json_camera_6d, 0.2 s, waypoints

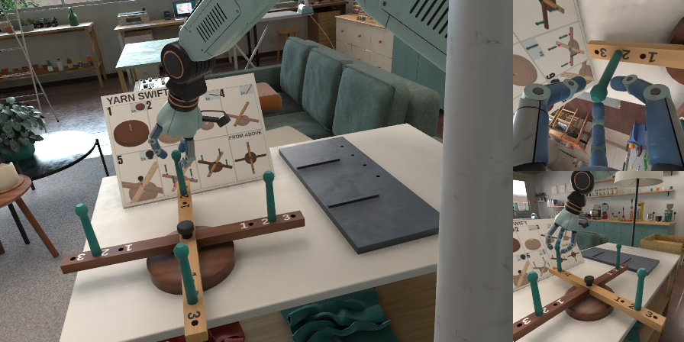R -182 -38 875, -24 66 72, -38 62 -69, 37, tips 0 -27 146, 23 13 146, -23 13 146. Base. Camera 531, -9 -88 -47
{"arm": {"position": [-0.182, -0.038, 0.875], "rotation": [0.893, 0.439, -0.104, -0.382, 0.615, -0.689], "gripper": 0.037, "thumb": [0.000, -0.027, 0.146], "index": [0.023, 0.013, 0.146], "middle": [-0.023, 0.013, 0.146]}, "base": [0.000, 0.000, 0.000]}

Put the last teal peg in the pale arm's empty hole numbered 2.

{"arm": {"position": [-0.182, -0.041, 0.872], "rotation": [0.893, 0.439, -0.104, -0.383, 0.615, -0.689], "gripper": 0.042, "thumb": [0.000, -0.030, 0.146], "index": [0.026, 0.015, 0.146], "middle": [-0.026, 0.015, 0.146]}, "base": [0.000, 0.000, 0.000]}
